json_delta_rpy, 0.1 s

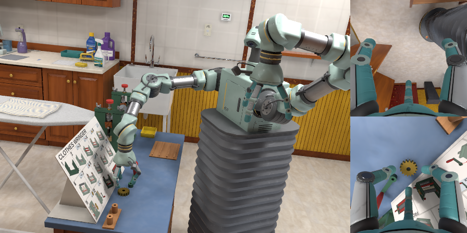R 566 -33 63, -1 0 -100, 94 -34 -1, 63, tips 0 -39 146, 34 20 146, -34 20 147. L 271 410 527, 0 0 -100, 0 -100 0, 142, tips 0 82 147, 71 -41 147, -71 -41 147. Base. Camera 880 1185 840, -37 -86 -35, -93 36 9

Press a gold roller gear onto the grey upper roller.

{"right": {"position": {"x": 0.3, "y": -0.3, "z": -0.3}}, "left": {"position": {"x": 0.0, "y": -0.4, "z": 0.1}}}
